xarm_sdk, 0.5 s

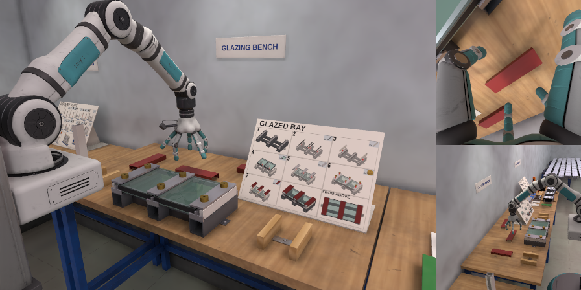R 666 24 114, -1 0 -100, 100 -5 -1, 121, tips 0 -71 147, 112 -37 129, 40 54 147, -39 54 147, -110 -35 132. Base. Camera -270 -730 512, 80 52 -30, 54 -84 -2
arm.set_servo_cartesian([666.2, 24.2, 114.0, -179.7, -0.1, 87.0])
arm.set_gripper_position(651)
arm.move_thumb(0.0, -71.2, 147.0)
arm.move_index(112.3, -36.5, 129.4)
arm.move_middle(39.8, 54.3, 146.9)
arm.move_ring(-39.4, 54.3, 146.9)
arm.move_little(-110.2, -35.4, 131.8)
base.move(0.0, 0.0, 0.0)

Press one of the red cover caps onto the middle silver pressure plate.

arm.set_servo_cartesian([699.6, 11.6, 54.3, -180.0, 0.0, 90.1])
arm.set_gripper_position(464)
arm.move_thumb(0.0, -56.7, 147.0)
arm.move_index(112.1, -36.0, 129.9)
arm.move_middle(26.8, 37.1, 146.9)
arm.move_ring(-26.8, 37.2, 146.9)
arm.move_little(-112.7, -36.3, 129.1)
base.move(0.0, 0.1, 0.0)
